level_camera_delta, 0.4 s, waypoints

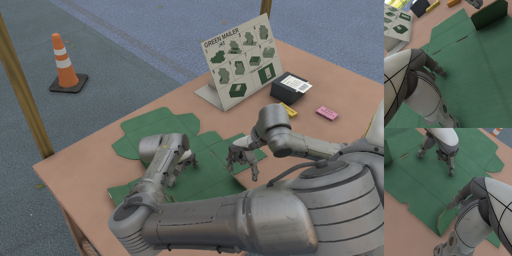R 160 842 718, 9 95 -29, -67 28 69, 50, tips 11 6 134, 16 96 135, 6 47 80, -11 43 72. L -25 923 776, 0 100 1, -67 1 -74, 71, tips 9 9 133, 17 -110 135, 7 -47 81, -11 -43 71. Base. Camera 938, 0 67 74, 100 0 0

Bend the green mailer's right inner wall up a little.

R539469557501500496500t500500500i501500500m500500500r500499500 L499512498497500502485t502489503i500514502m500500500r500500500 B500500500
